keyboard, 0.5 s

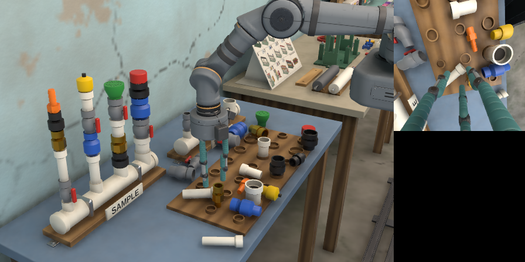R 42 659 1084, 5 100 1, 100 -5 0, 49. Base. Camera 1504, 0 43 90, 100 0 0

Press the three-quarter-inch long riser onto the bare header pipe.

> f4 w1
